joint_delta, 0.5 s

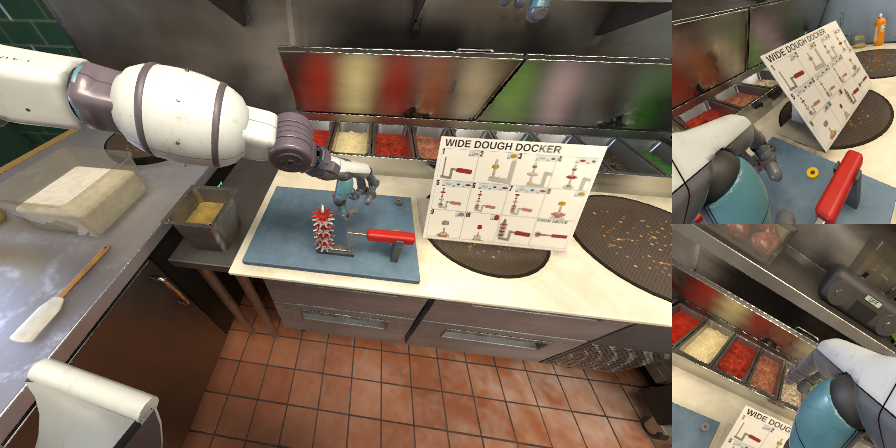R joints 112 35 -53 102 68 -112 54, 683 -125 1461, 0 0 -100, 100 0 0, 119, tips 21 -14 152, 30 130 154, 6 130 155. L joints 123 53 -120 122 68 -32 59, 606 70 1064, -12 -28 -95, -88 47 -3, 21, tips 24 -29 134, 26 -87 136, 9 -54 91. Torso joints 526. Base. Head 14 48. Camera 158 19 1500, 65 17 -74, 25 -97 0

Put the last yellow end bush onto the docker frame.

R502499501500500499500500 L419353489323747613139501t500500500i500500500m500500502 T499 B500500500 E500499
